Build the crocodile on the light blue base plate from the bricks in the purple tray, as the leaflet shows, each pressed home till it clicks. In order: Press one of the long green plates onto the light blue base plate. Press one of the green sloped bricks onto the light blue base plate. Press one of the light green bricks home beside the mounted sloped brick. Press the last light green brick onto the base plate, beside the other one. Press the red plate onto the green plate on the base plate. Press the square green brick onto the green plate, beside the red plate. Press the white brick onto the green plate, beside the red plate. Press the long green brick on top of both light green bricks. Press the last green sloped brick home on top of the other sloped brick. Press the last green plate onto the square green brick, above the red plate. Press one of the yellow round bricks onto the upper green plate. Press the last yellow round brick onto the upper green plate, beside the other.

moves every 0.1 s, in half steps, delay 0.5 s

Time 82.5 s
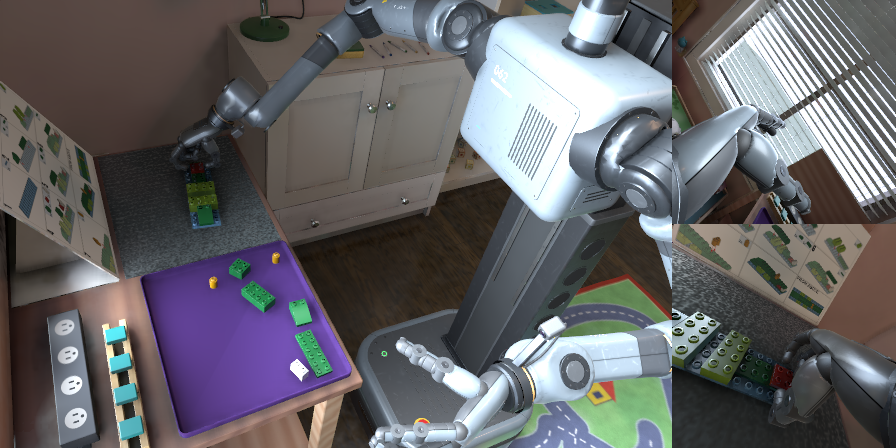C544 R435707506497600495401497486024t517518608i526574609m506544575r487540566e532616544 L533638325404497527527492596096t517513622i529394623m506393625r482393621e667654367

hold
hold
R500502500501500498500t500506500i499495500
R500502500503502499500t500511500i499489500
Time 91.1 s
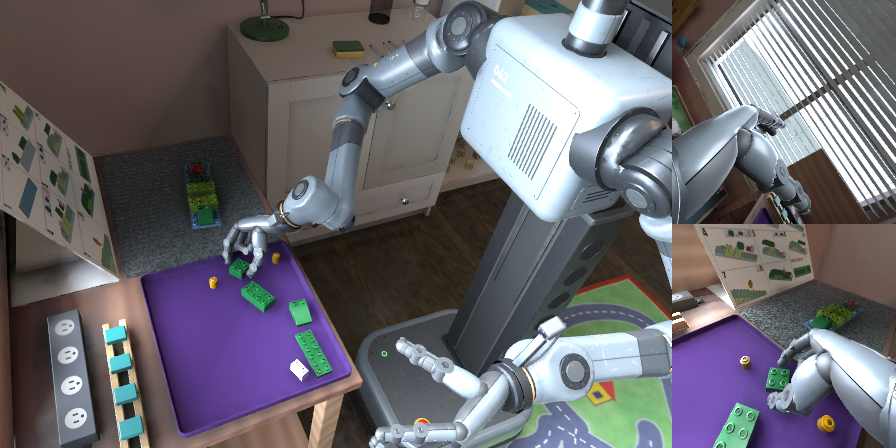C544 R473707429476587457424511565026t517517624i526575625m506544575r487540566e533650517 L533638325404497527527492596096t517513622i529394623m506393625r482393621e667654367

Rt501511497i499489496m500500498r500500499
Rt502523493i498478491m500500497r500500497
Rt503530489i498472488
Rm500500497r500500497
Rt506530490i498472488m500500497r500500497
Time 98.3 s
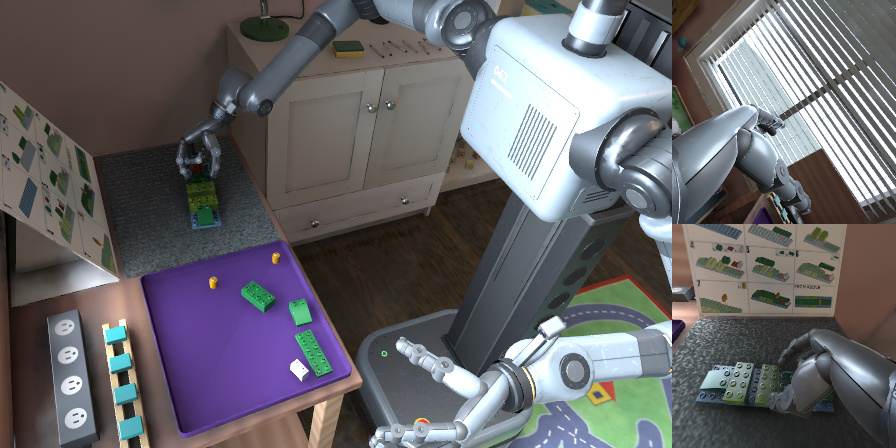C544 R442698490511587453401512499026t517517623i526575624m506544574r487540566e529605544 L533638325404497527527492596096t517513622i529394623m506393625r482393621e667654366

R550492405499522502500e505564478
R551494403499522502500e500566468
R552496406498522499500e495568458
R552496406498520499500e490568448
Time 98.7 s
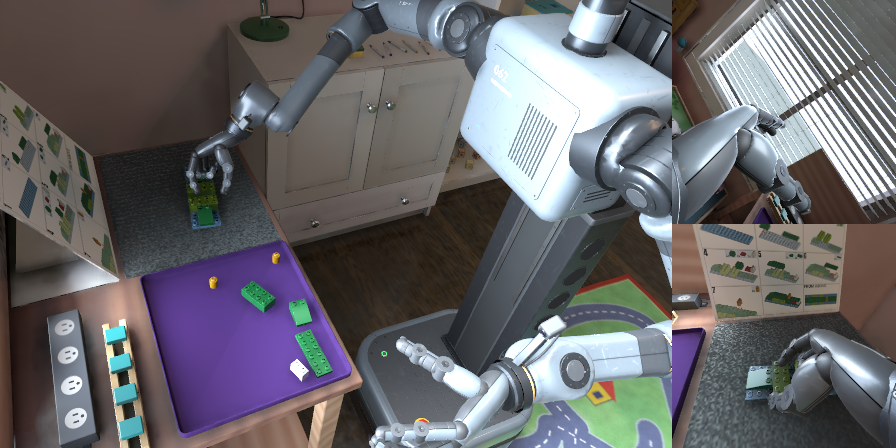C544 R451696473504587451402512513026t517517623i526575624m506544575r487540566e536615548 L533638325404497527527492596096t517513622i529394623m506393625r482393621e667654366

R552498406500520500500e487568437
R551498403500522500500e486568426
R553500404500522500500e488564416
R553500404500520500500e490558408
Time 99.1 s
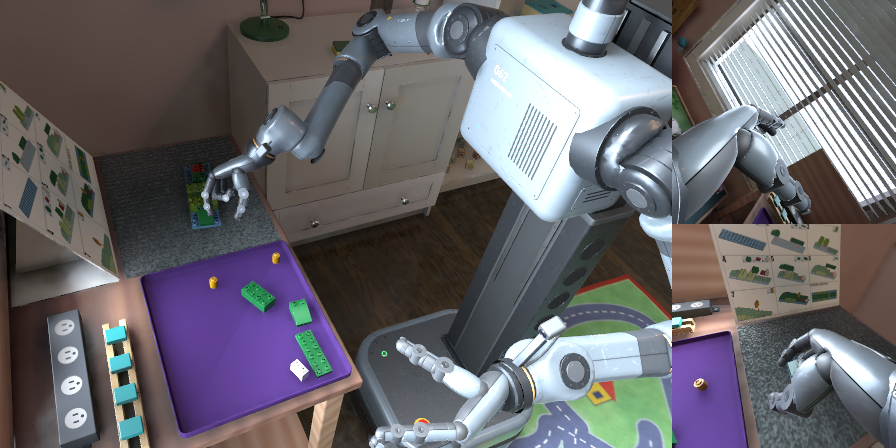C544 R464694450494587450406511532026t517517623i526575624m506544575r487540566e538632541 L533638325404497527527492596096t517513622i529394623m506393625r482393621e667654367

R551502403500522500500e493552401
R550504405500522500500e495546393
R552504406500522500500e500538391
R552504406500522500500e507528389
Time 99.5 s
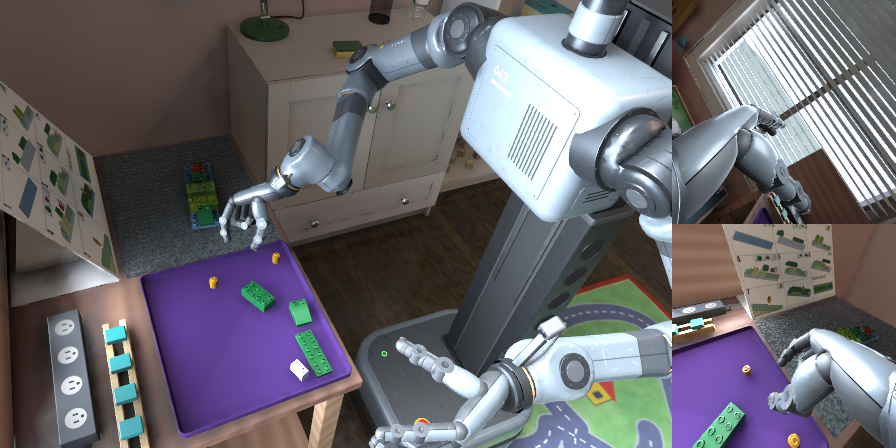C544 R476694429486586452412511547026t517517623i526575624m506544575r487540566e536647525 L533638325404497527527492596096t517513622i529394623m506393625r482393621e667654366

R553504404500520500500e513520384
R551506403500520500500e517512384
R550508405500522500500e524504384
R549512409500522500500e531494386
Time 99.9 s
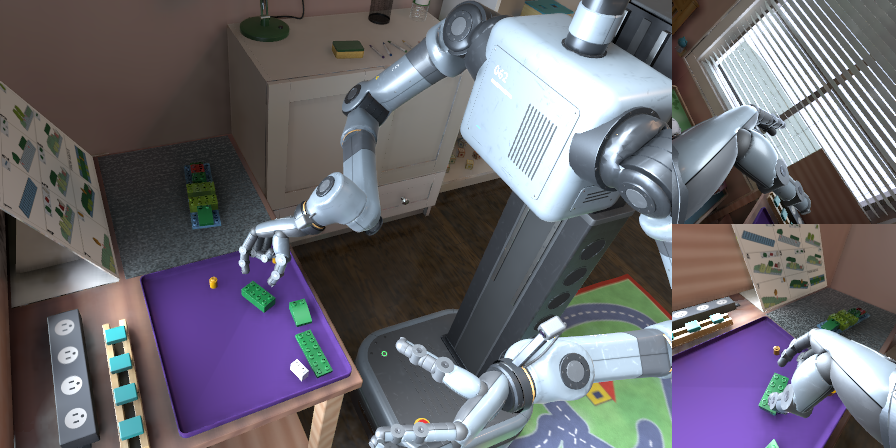C544 R486694411479586454420511559026t517517623i526575624m506544575r487540566e535655508 L533638325404497527527492596096t517513622i529394623m506393625r482393621e667654367

R547516414500520500500e526482395
R540518431500518500500e509472415
R524520458498516499500e500472443
R510520482498510499500e495480471
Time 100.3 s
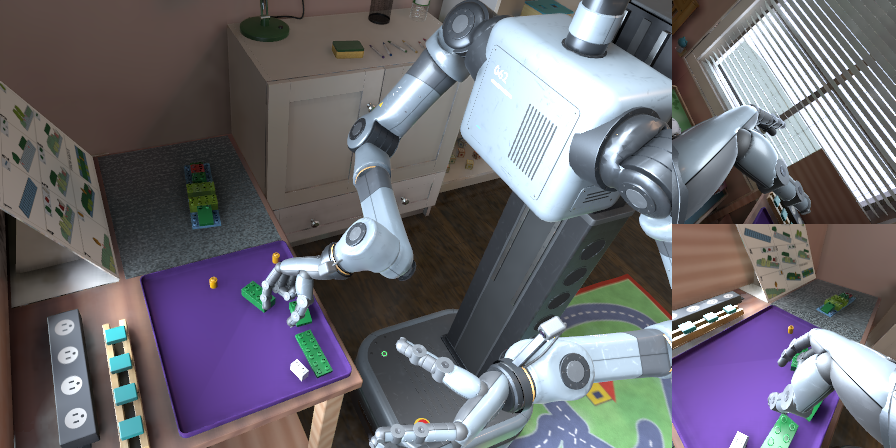C544 R497695390471586458431511571026t517517623i526575624m506544575r487540566e538660483 L533638325404497527527492596096t517513622i529394623m506393625r482393621e667654367

R502514494e490488491
Re490494499
R499500502500500500500
hold
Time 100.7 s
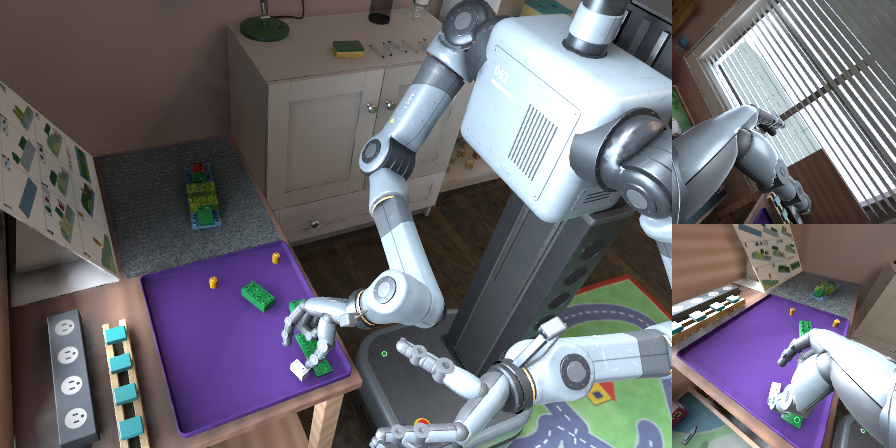C544 R507699373465586464442511581026t517517623i526575624m506544575r487540566e543656460 L533638325404497527527492596096t517513622i529394623m506393625r482393621e667654367

hold
R500508500
R497518501498502499500e494496498
R500522500e492494498
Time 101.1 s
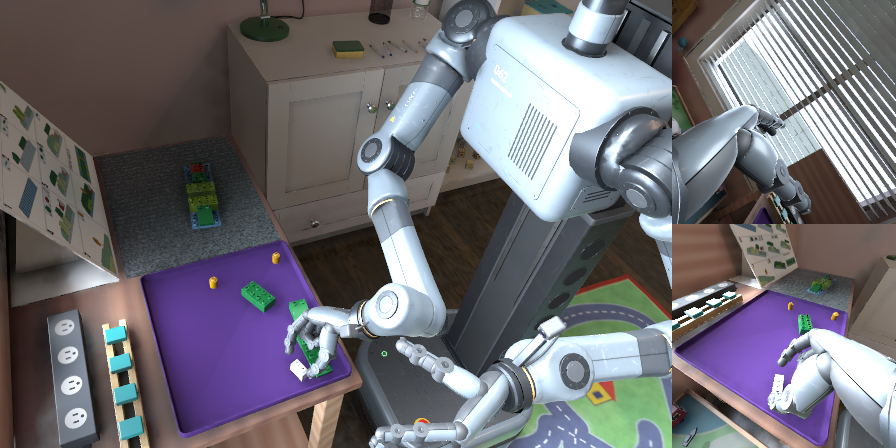C544 R507701372463586464445511583026t517517623i526575624m506544575r487540566e542653457 L533638325404497527527492596096t517513622i529394623m506393625r482393621e667654367

R500522500e492494498
R500518500e494494498
R499512502e494494498
R499506502e496498499
Re498500499
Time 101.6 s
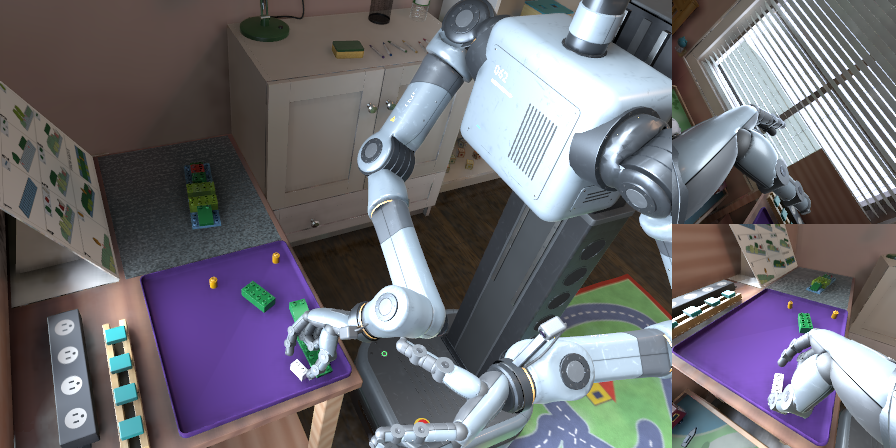C544 R507703372463586464445512583026t517517623i526575624m506544575r487540566e541653456 L533638325404497527527492596096t517513622i529394623m506393625r482393621e667654367

hold
hold
Rt500502500i500498500
Rt500508500i499493500
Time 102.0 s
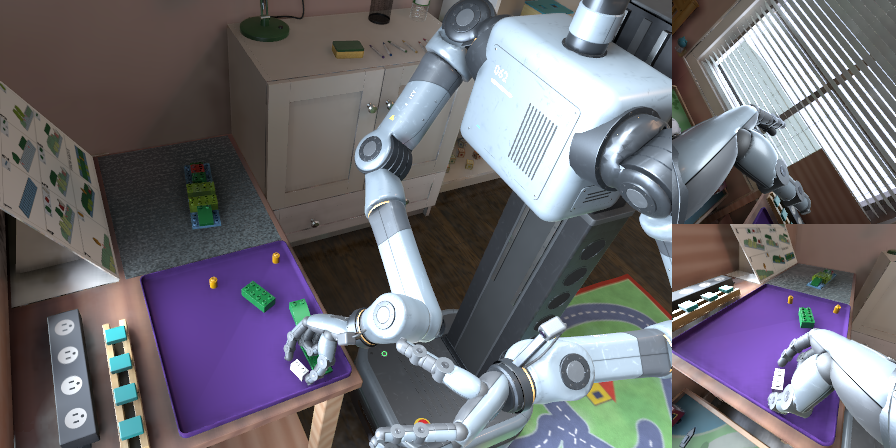C544 R507707372463586464446512583026t517517623i526575624m506544575r487540566e540651456 L533638325404497527527492596096t517513622i529394623m506393625r482393621e667654367

Rt500511500i499489500
Rt500511500i499489500
Rt501505499i500495499m500500499
Rt502515496i499485495m500500497r500500498
Rt503526491i498475490r500500497
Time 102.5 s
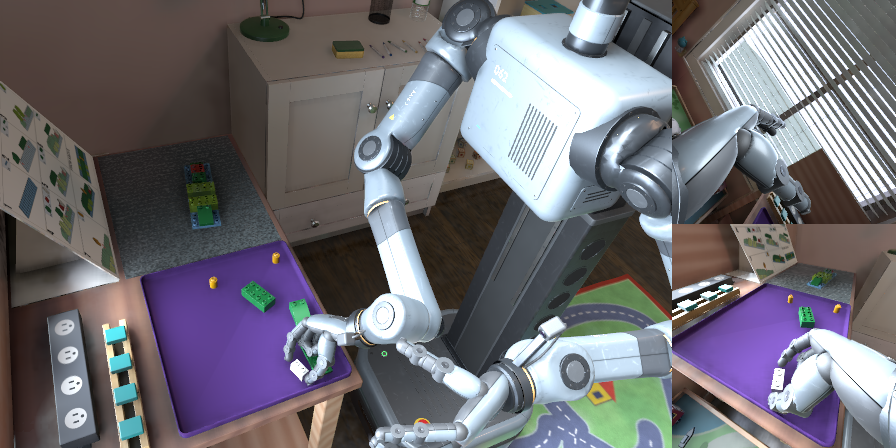C544 R507707372463586464446512583024t517518623i526574624m506544575r487540566e540651456 L533638325404497527527492596096t517513622i529394623m506393625r482393621e667654367

Rt504528490i498474489m500500497
Rt505530489i498471488m500500497r500500497
Rm500500497r500500497
Rt506529490m500500497
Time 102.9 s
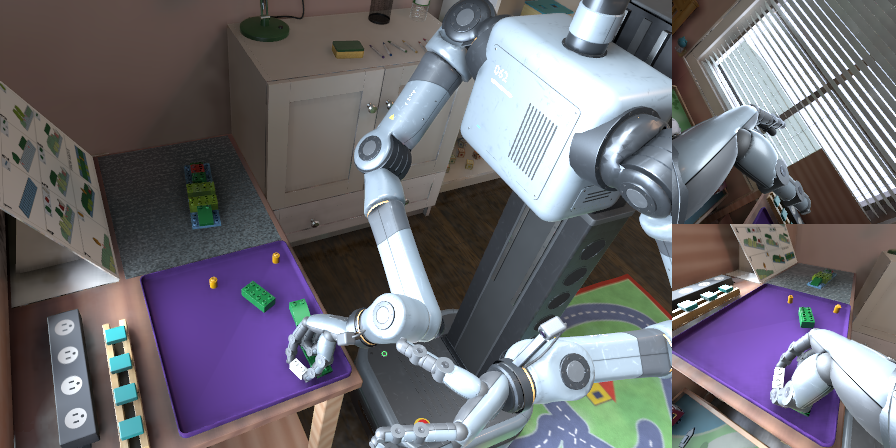C544 R507707372463586464446512583015t516525624i525568625m506544575r487540566e540651456 L533638325404497527527492596096t517513622i529394623m506393625r482393621e667654367

Rm500500497r500500497
hold
R500498500m500500497r500501497
R500484500e487492500
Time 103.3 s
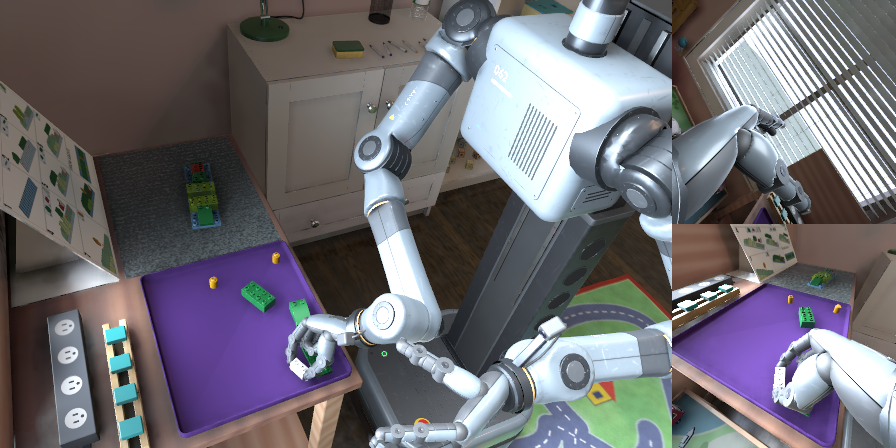C544 R507707372463586464446512583012t514527623i525567624m506544570r487540562e540651456 L533638325404497527527492596096t517513622i529394623m506393625r482393621e667654367

R499466504t508529490m500500497r500501498e479490508
R486460529501494498500
R473462556501486498500
R461470580500482500500m500501499r500501499
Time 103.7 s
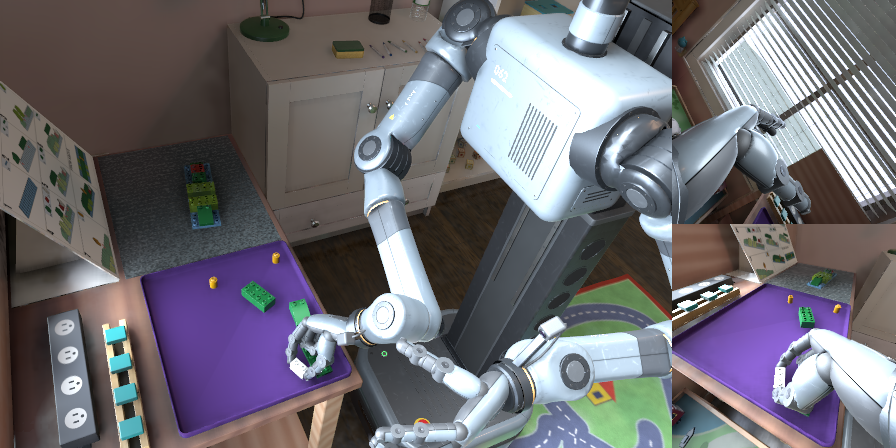C544 R507707372463586464446512583012t514527623i525567624m506544567r487541559e540651456 L533638325404497527527492596096t517513622i529394623m506393625r482393621e667654367

R455480593500482500500e476514612
R452486596500480500500e504524617
R452490596500480500500e512520618
R452490596500480500500e502498616
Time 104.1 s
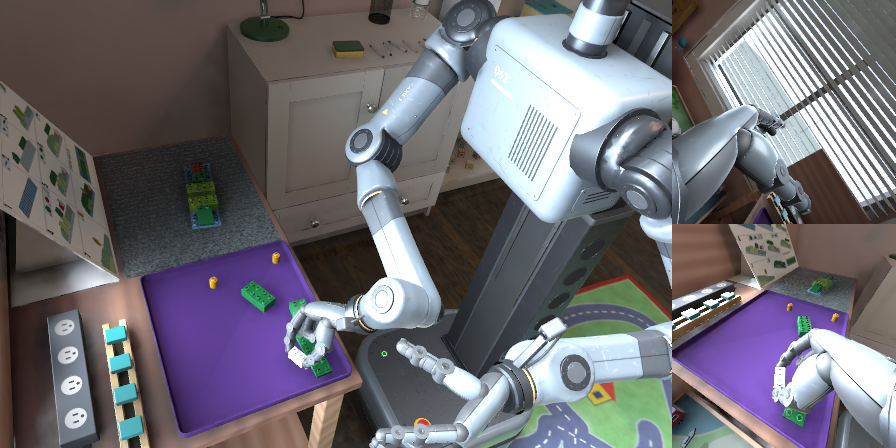C544 R505700376465586463443512581012t514527623i525567624m506544564r487542557e535651460 L533638325404497527527492596096t517513622i529394623m506393625r482393621e667654366

R452492596500480500500e494476616
R452494596500480500500e496464614
R452494596500482500500e502456610
R452494596500482500500e507450606
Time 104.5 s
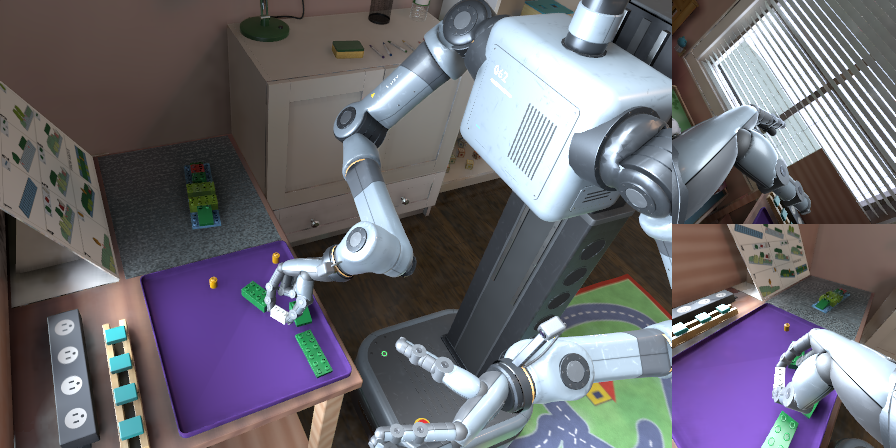C544 R495696396472586458432513572013t514527623i525567624m506545563r486543556e530654483 L533638325404497527528492596096t517513622i529394623m506393625r482393621e667654367

R452496596500480500500t509529489e513442601
R452498596500480500500e516434594
R452496596498480499500e519428584
R452498596498480499500e522426575
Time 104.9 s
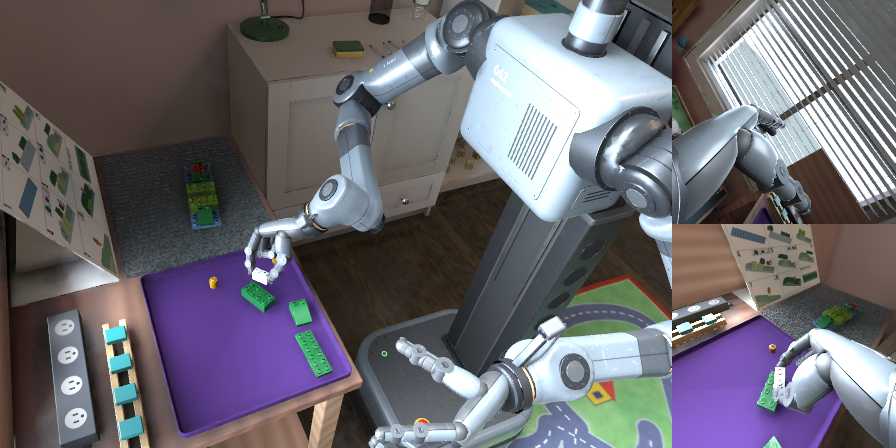C544 R484694416478586454421513560013t514527623i525567624m506545563r486543556e529650509 L533638325404497527528492596096t517513622i529394623m506393625r482393621e667654367

R451498598500480500500e522426562
R452498596500480500500e519428551
R452500596500480500500e517432539
R452502596501480498500
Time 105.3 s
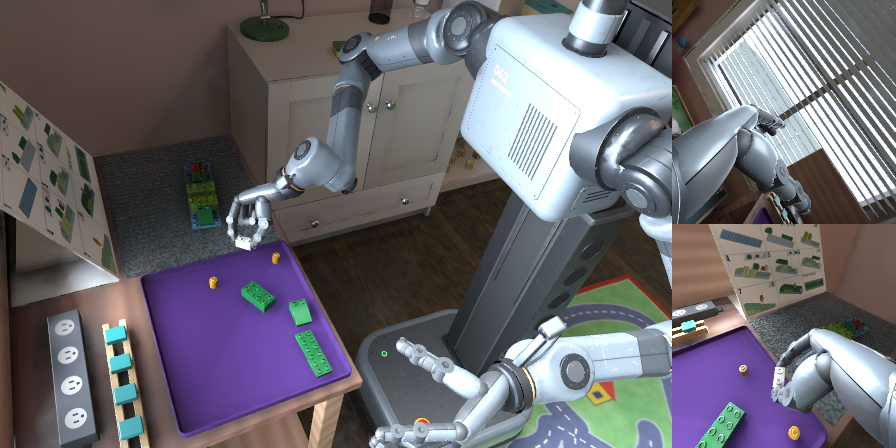C544 R473693437486586451413513548013t516527623i525567625m506545563r486543556e531637531 L533638325404497527528492596096t517513622i529394623m506393625r482393621e667654367

R450500593499480497500
R450502593498480499500
R453502592500480500500
R457502585500484500500
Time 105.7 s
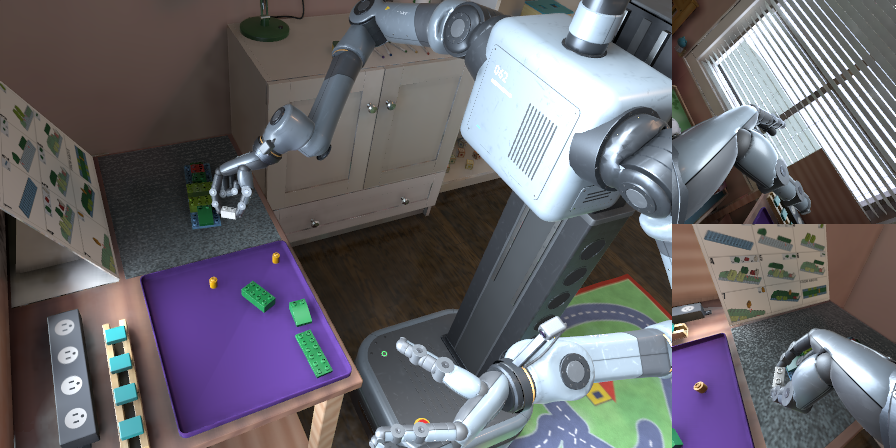C544 R461693461495586449406513532013t517527623i525567625m506545563r486543556e536618547 L533638325404497527527492596096t517513622i529394623m506393625r482393621e667654366

R464502572500486500500
R469504563500486500500
R472504552500490500500e470462477 Le501500498
R477504545503492499500e477478480
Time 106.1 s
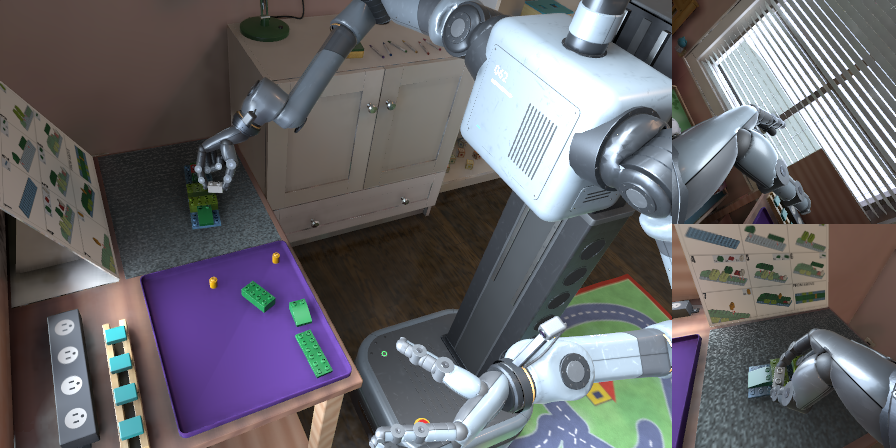C544 R452693479503586449403515519013t517527623i525567625m506545563r486543556e537609550 L533638325404497527527492596096t517513622i529394623m506393625r482393621e667654367

R478504541503492499500e485502489
R482504536501490498500
R480506542502490501500
R471510558502484501500
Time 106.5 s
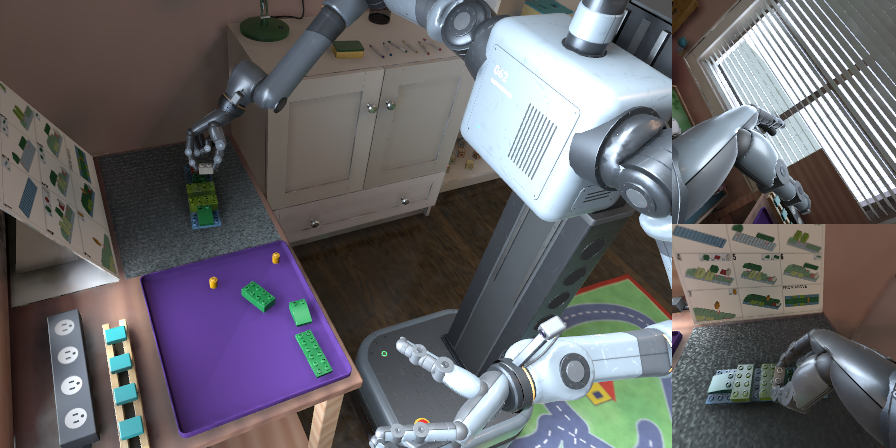C544 R443694495509585449401514507013t517527623i525567625m506545563r486543556e532598546 L533638325404497527527492596096t517513622i529394623m506393625r482393621e667654366

R467516563500482500500
R481524540498486499500
R493526515
R497514501502498501500
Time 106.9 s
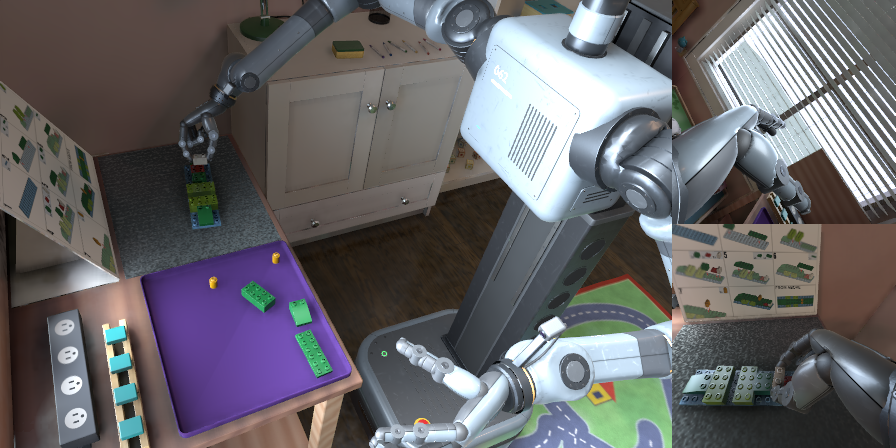C544 R439695503512586450401515502013t517527623i525567625m506545563r486543556e530599545 L533638325404497527527492596096t517513622i529394623m506393625r482393621e667654366

R500506500
hold
hold
hold
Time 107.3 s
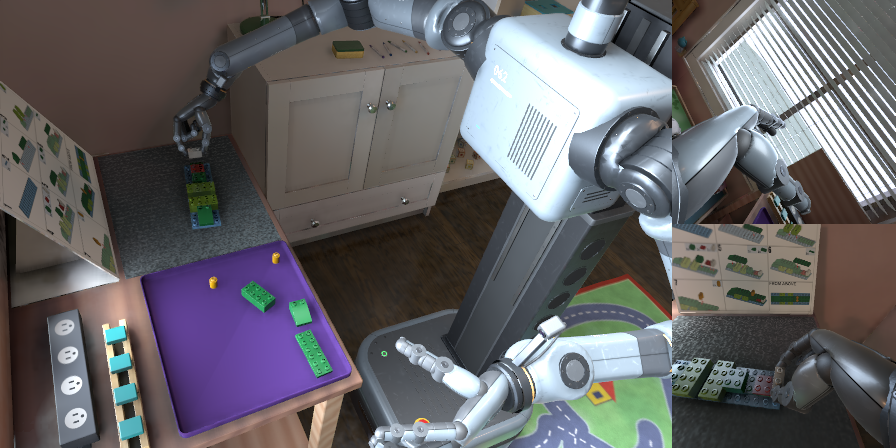C544 R433700513517585451401515492013t517527623i525567625m506545563r486543556e527612541 L533638325404498527527492596096t517513622i529394623m506393625r482393621e667654366

hold
R503508497500502500500t505529489
R506518496499504502500
R505516497
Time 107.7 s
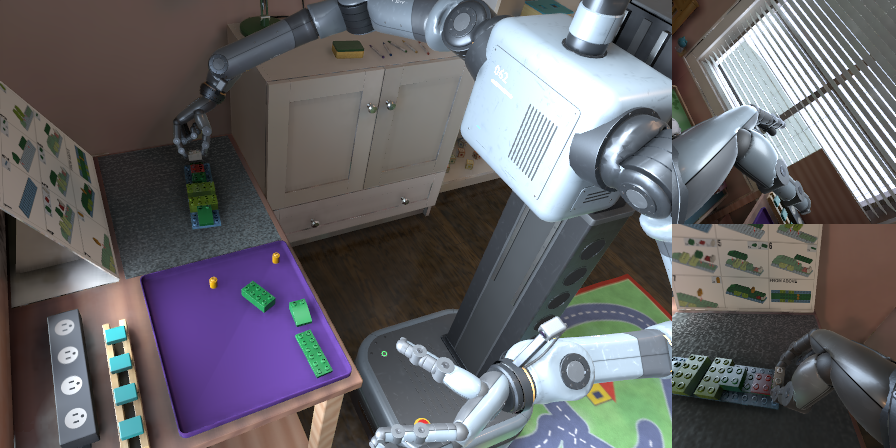C544 R433700513517586451401515491013t517527623i525567625m506545563r486543556e527613540 L533638325404497527527492596096t517513622i529394623m506393625r482393621e667654366

R501508498500502500500
R499504497
R501504498
hold
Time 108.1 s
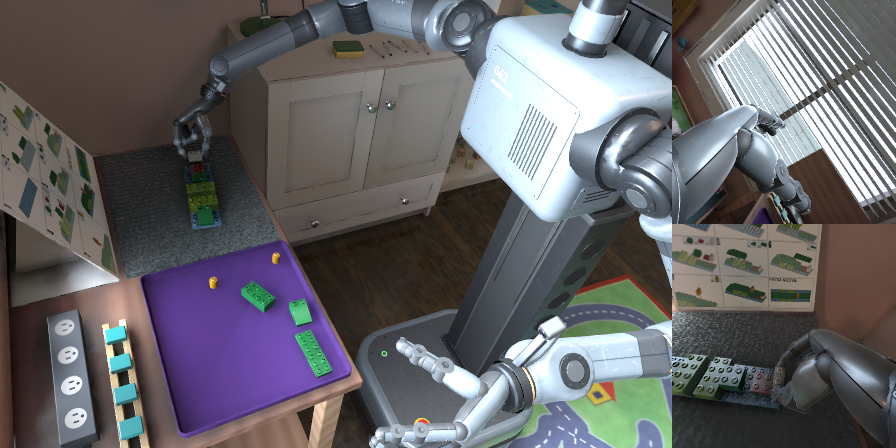C544 R434702513516586451401515492013t516527623i525567625m506545563r486543556e527613540 L533638325404497527527492596096t517513622i529394623m506393625r482393621e667654366

hold
R501502498
R501500498
R501500496500502500500
